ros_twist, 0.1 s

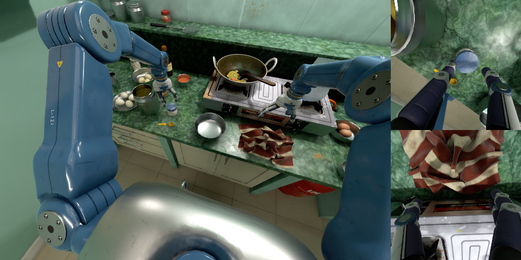R 659 -225 941, 0 0 -100, 0 100 0, 126, tips 0 -75 146, 12 74 147, -12 74 147. L 604 353 928, -3 4 -100, 64 -77 -5, 53, tips 0 61 150, 12 -7 155, -12 -13 156. Camera 146 22 1465, 51 18 -84, 32 -95 -1

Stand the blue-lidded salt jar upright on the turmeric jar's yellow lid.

right_twist: {linear: {x: 0.000, y: 0.000, z: 0.000}, angular: {x: 0.00, y: 0.00, z: 0.00}}
right_gripper: {position: 0.126}
right_thumb: {thumb_x: 0.000, thumb_y: 0.000, thumb_z: 0.000}
right_index: {index_x: 0.000, index_y: 0.000, index_z: 0.000}
right_middle: {middle_x: 0.000, middle_y: 0.000, middle_z: 0.000}
left_twist: {linear: {x: 0.000, y: 0.000, z: 0.000}, angular: {x: 0.00, y: 0.00, z: 0.00}}
left_gripper: {position: 0.064}
left_thumb: {thumb_x: 0.000, thumb_y: -0.079, thumb_z: 0.034}
left_index: {index_x: 0.000, index_y: 0.000, index_z: 0.000}
left_middle: {middle_x: 0.000, middle_y: 0.000, middle_z: 0.000}
